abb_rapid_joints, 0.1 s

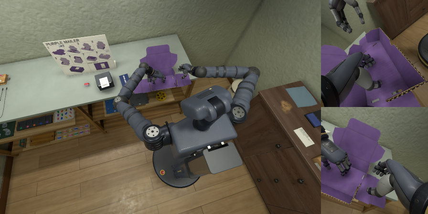R joints 92 51 -94 124 43 -65 94, 539 -113 916, 18 29 -94, 98 -7 17, 52, tips 15 14 125, 22 80 125, 4 80 125, -12 81 122, -28 84 110. L joints 72 28 -74 75 101 -69 -53, 574 59 817, 0 0 -100, 3 100 0, 56, tips 15 -14 124, 21 -87 125, 4 -83 125, -13 -86 122, -27 -88 109. Torso joints 588. Base. Camera -113 254 1810, 42 -14 -90, -27 -96 2
T_ROB_R: MoveAbsJ [91.7,50.6,-94.3,123.9,43.4,-64.7,93.9], vmax, fine, tool0;
T_ROB_R: g_MoveTo 51.5;
T_ROB_R: Set_thumb [15.2,13.8,124.6];
T_ROB_R: Set_index [21.5,80.4,125.2];
T_ROB_R: Set_middle [3.9,80.4,125.3];
T_ROB_R: Set_ring [-12.4,80.5,122.2];
T_ROB_R: Set_little [-27.7,83.8,109.7];
T_ROB_L: MoveAbsJ [71.9,28.2,-73.5,74.8,101.2,-68.8,-52.7], vmax, fine, tool0;
T_ROB_L: g_MoveTo 55.7;
T_ROB_L: Set_thumb [15.2,-14.3,123.9];
T_ROB_L: Set_index [20.7,-86.9,125.1];
T_ROB_L: Set_middle [4.1,-83.2,124.6];
T_ROB_L: Set_ring [-12.6,-85.6,121.5];
T_ROB_L: Set_little [-27.4,-88.2,109.4];
Set_torso [588.2];
Set_base [0.0,0.0,0.0];

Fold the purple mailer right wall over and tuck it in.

T_ROB_R: MoveAbsJ [87.8,53.3,-98.1,131.6,27.5,-70.2,98.7], vmax, fine, tool0;
T_ROB_R: g_MoveTo 94.3;
T_ROB_R: Set_thumb [15.2,-10.1,123.6];
T_ROB_R: Set_index [20.5,102.2,125.2];
T_ROB_R: Set_middle [3.9,103.7,125.3];
T_ROB_R: Set_ring [-12.4,102.3,121.7];
T_ROB_R: Set_little [-27.7,99.6,104.5];
T_ROB_L: MoveAbsJ [70.9,27.9,-74.3,73.5,100.5,-68.5,-53.7], vmax, fine, tool0;
T_ROB_L: g_MoveTo 60.6;
T_ROB_L: Set_thumb [15.1,-9.7,124.3];
T_ROB_L: Set_index [20.7,-85.8,125.4];
T_ROB_L: Set_middle [4.2,-84.1,124.7];
T_ROB_L: Set_ring [-12.6,-85.8,121.5];
T_ROB_L: Set_little [-27.3,-87.6,109.4];
Set_torso [589.4];
